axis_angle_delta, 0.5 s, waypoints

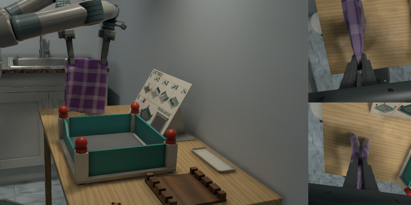R 620 48 301, -14 0 -99, 1 -100 0, 9. L 460 47 301, 14 0 -99, 0 -100 0, 11. Base. Camera 162 -1747 565, 38 89 -25, 93 -38 5

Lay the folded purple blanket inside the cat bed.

right position: 0.1 -0.3 0.0; rotation: 0.25 -0.06 -0.97 0.5; gripper: 0.5
left position: 0.0 -0.2 0.0; rotation: -0.72 0.53 0.44 0.4; gripper: 0.5
base: -0.1 -8.6 0.0
